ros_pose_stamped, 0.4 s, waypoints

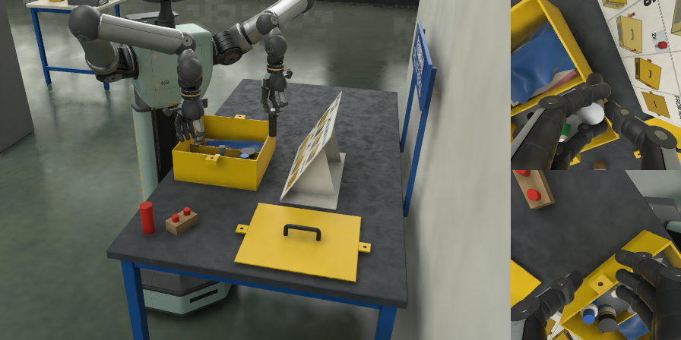R 466 -88 219, -1 -1 -100, -99 -15 1, 36, tips 0 -24 145, 23 30 147, 0 30 146, -23 30 146. L 426 246 238, 1 -1 -100, 96 27 1, 24, tips 0 17 144, 23 6 142, 0 -25 147, -23 8 142. Base. Camera 1802 -623 912, -75 44 -49, 50 87 1
right_pose: {position: {x: 0.4655, y: -0.0875, z: 0.2186}, orientation: {x: 0.758, y: -0.652, z: -0.003, w: 0.008}}
right_gripper: {position: 0.0356}
right_thumb: {thumb_x: 0.0000, thumb_y: -0.0236, thumb_z: 0.1448}
right_index: {index_x: 0.0230, index_y: 0.0295, index_z: 0.1465}
right_middle: {middle_x: 0.0000, middle_y: 0.0298, middle_z: 0.1462}
right_ring: {ring_x: -0.0230, ring_y: 0.0295, ring_z: 0.1463}
left_pose: {position: {x: 0.4263, y: 0.2463, z: 0.2376}, orientation: {x: 0.603, y: 0.798, z: -0.001, w: 0.006}}
left_gripper: {position: 0.0236}
left_thumb: {thumb_x: 0.0000, thumb_y: 0.0167, thumb_z: 0.1443}
left_index: {index_x: 0.0230, index_y: 0.0058, index_z: 0.1423}
left_middle: {middle_x: 0.0000, middle_y: -0.0246, middle_z: 0.1467}
left_ring: {ring_x: -0.0230, ring_y: 0.0084, ring_z: 0.1424}
base: {forward: 0.0000, left: 0.0000, turn_left: 0.000}

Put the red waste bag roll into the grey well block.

right_pose: {position: {x: 0.5399, y: -0.2120, z: 0.2007}, orientation: {x: 0.760, y: -0.649, z: -0.004, w: 0.008}}
right_gripper: {position: 0.0650}
right_thumb: {thumb_x: 0.0000, thumb_y: -0.0423, thumb_z: 0.1449}
right_index: {index_x: 0.0230, index_y: 0.0403, index_z: 0.1465}
right_middle: {middle_x: 0.0000, middle_y: 0.0403, middle_z: 0.1462}
right_ring: {ring_x: -0.0230, ring_y: 0.0403, ring_z: 0.1463}
left_pose: {position: {x: 0.3946, y: 0.1174, z: 0.2406}, orientation: {x: 0.567, y: 0.824, z: 0.001, w: 0.005}}
left_gripper: {position: 0.0088}
left_thumb: {thumb_x: 0.0000, thumb_y: 0.0042, thumb_z: 0.1391}
left_index: {index_x: 0.0230, index_y: 0.0055, index_z: 0.1424}
left_middle: {middle_x: 0.0000, middle_y: -0.0034, middle_z: 0.1391}
left_ring: {ring_x: -0.0230, ring_y: 0.0081, ring_z: 0.1424}
base: {forward: 0.0001, left: -0.0001, turn_left: 0.000}
